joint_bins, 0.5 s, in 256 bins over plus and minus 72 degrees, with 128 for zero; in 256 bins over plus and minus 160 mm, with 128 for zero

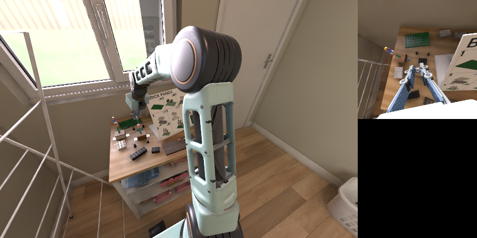R joints 17 20 27 97 -4 38 -11, 626 90 186, 44 17 -88, 36 -93 0, 17. Torso joints 146. Base. Camera -1 99 596, 72 -33 -60, -42 -91 0

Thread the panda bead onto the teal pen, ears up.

128 129 127 130 127 125 128 26 128 128 128 128
